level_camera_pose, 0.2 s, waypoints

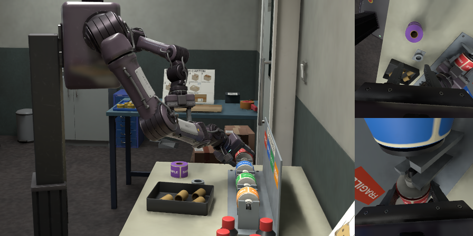R 261 534 1789, 68 57 45, -67 74 7, 67. L 19 408 1805, 9 94 -33, 97 0 24, 48. Base. Camera 614, 0 20 98, 100 0 0
R565634697568557545433574507067 L505602701509594467597500524048 B500500500

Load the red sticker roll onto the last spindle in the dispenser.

R565635697568557545433574507058
